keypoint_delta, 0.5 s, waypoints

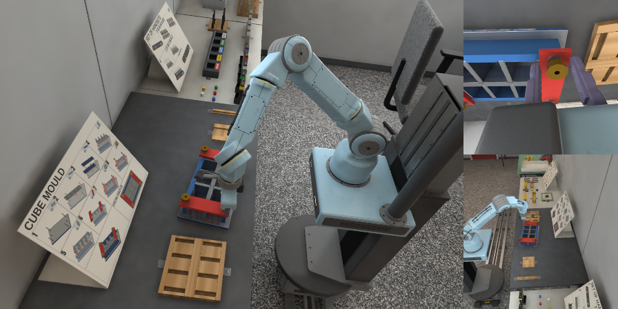R 66 832 614, 1 100 0, -1 0 -100, 38. Base. Camera 928, 7 71 70, 100 -10 0

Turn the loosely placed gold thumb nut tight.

R496500498484501498514500501
